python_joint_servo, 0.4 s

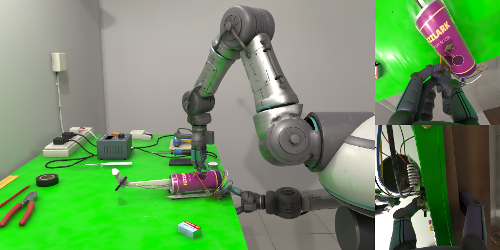R joints 45 -14 86 70 -47 15 98, 251 281 -10, 28 95 -10, -8 -8 -99, 33, tips 0 -21 96, 8 23 96, -8 24 97. L joints 160 11 -34 121 8 -36 108, 242 333 85, 2 -4 -100, 87 -49 4, 0, tips 0 -7 93, 8 1 96, -8 9 93. Torso joints 189. Camera -590 366 370, 98 0 -20, 0 -100 -1
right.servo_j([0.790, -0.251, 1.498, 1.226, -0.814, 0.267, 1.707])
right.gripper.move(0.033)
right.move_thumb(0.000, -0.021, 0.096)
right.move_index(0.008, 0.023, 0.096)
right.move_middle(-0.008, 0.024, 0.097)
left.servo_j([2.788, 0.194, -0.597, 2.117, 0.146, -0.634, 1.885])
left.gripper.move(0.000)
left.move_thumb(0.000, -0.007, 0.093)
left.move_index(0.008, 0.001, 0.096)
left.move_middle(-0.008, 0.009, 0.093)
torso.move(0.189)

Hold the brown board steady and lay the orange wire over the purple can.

right.servo_j([0.791, -0.250, 1.498, 1.227, -0.813, 0.267, 1.706])
right.gripper.move(0.018)
right.move_thumb(0.000, -0.010, 0.094)
right.move_index(0.008, 0.012, 0.094)
right.move_middle(-0.008, 0.014, 0.095)
left.servo_j([2.757, 0.196, -0.598, 2.062, 0.155, -0.686, 1.907])
left.move_thumb(0.000, -0.016, 0.087)
left.move_index(0.008, 0.011, 0.091)
left.move_middle(-0.008, 0.013, 0.091)
